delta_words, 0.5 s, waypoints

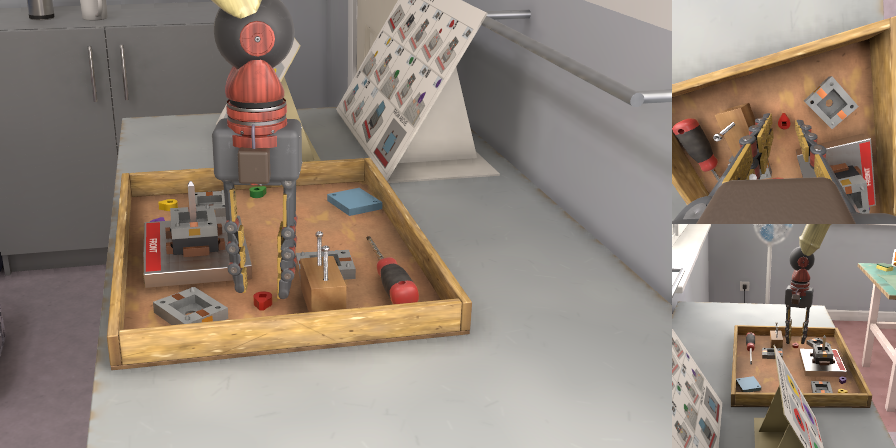R -84 450 899, 0 100 0, -100 0 3, 37. Base. Camera 494, 0 40 92, 100 0 0

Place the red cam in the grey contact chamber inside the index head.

R left 2 down 12 tipaway 0 B500501500
